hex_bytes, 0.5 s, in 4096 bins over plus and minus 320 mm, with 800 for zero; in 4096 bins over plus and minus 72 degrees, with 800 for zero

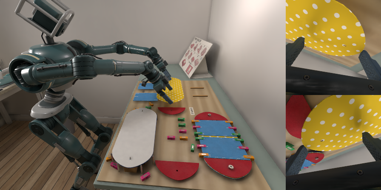R 124 405 780, 59 80 8, 14 -19 97, 110. L 159 405 1047, 55 80 -23, 12 19 97, 110. Base. Camera 494, -3 45 89, 100 7 0

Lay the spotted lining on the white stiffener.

8B85456A280080080000096453879D800800800000800800800
